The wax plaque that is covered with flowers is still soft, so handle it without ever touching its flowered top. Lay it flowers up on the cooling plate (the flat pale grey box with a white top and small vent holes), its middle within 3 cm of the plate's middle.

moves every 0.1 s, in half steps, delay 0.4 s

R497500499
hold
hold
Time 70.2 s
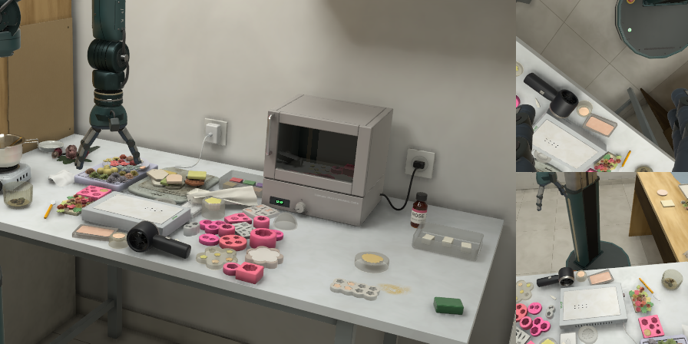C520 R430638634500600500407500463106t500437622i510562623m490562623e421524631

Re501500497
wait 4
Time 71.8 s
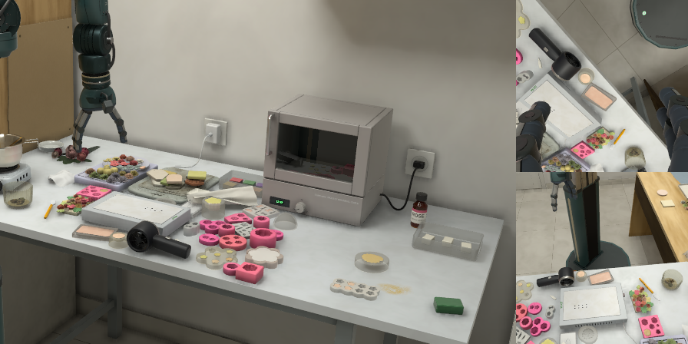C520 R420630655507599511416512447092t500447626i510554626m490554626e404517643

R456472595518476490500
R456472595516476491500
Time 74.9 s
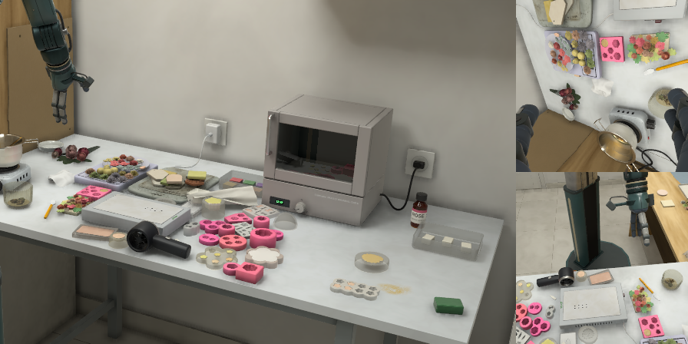C520 R391633723513585551464552423105t500440622i510559623m490559623e371536665

R501542497e500542500
R501540497e500542500
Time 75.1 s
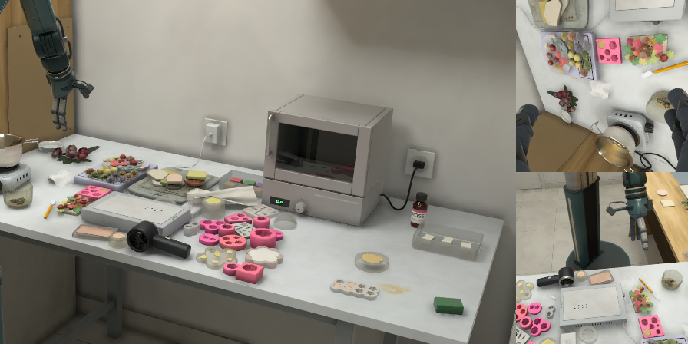C520 R391637723512585551464552423105t500440622i510559623m490559623e371541665

R498542496e498542501
R498540496e500542500
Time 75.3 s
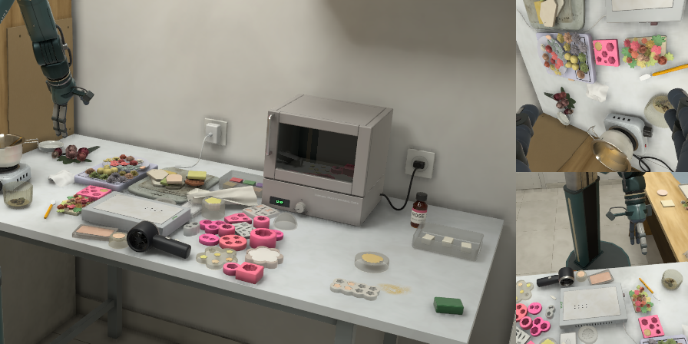C520 R391643723513585551464552423105t500440622i510559623m490559623e371545665

R499542498e500542500
R501540497e500542500
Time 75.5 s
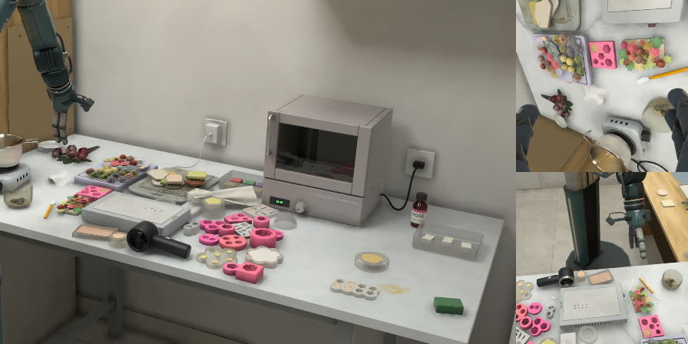C520 R391647723512585551464552423105t500440622i510559623m490559623e371550665

R499536498e499540498
R501538497e499540498
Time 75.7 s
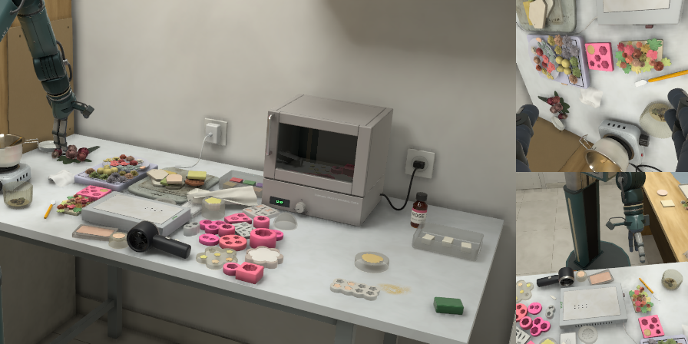C520 R391651723512585551464552423105t500440622i510559623m490559623e371554665

R501542497e500544500
R499542498e500544500
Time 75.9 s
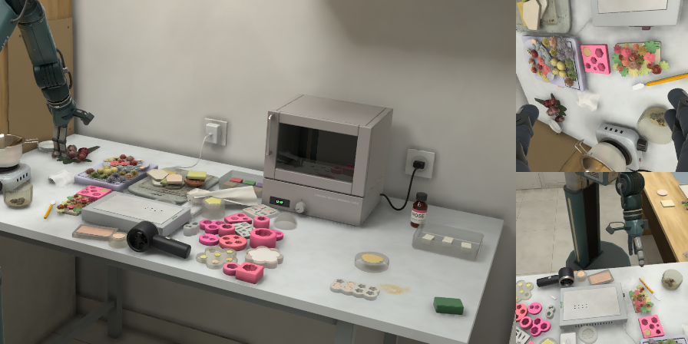C520 R391656723513585551464552423105t500440622i510559623m490559623e371559665

R499542498e500544500
R499540498e500542500
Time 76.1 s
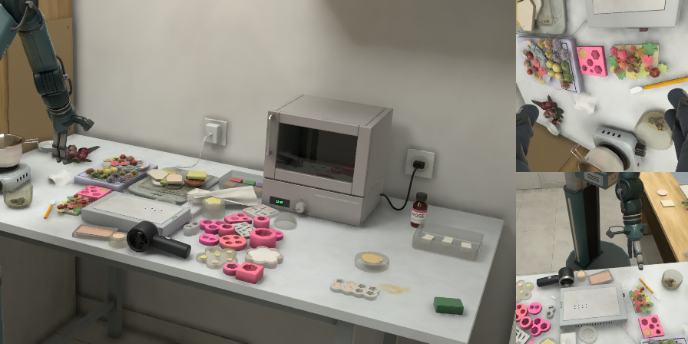C520 R391660723513585551464552423105t500440622i510559623m490559623e371563665

R499540498e500542500
R501542497e501544502
